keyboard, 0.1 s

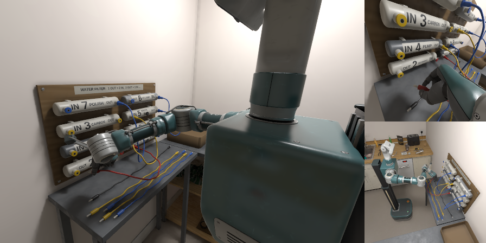R -326 379 582, -40 91 11, -4 -13 99, 1, tips 16 35 124, 16 59 125, 6 45 63, -10 43 56, -22 41 51. Base. Camera 505, 1 27 96, 100 -5 0

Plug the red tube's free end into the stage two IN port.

> r9 w10 e2 l1 x1
